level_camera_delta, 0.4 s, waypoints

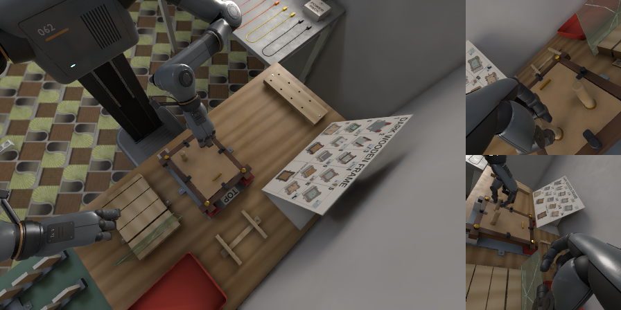R -284 558 22, 1 100 0, 97 -1 23, 9, tips 17 28 108, 25 64 109, 6 44 75, -13 40 66. L -80 692 302, 1 100 1, -57 -1 82, 9, tips 17 -33 123, 25 -58 125, 6 -58 124, -13 -40 65. Base. Camera 805, 4 94 34, 100 -4 0

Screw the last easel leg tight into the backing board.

R500500500500500500499t500500500i500500500m500500500r500500500 L501500502500589501491t503472488i499515494m500511495r500500496 B500500500
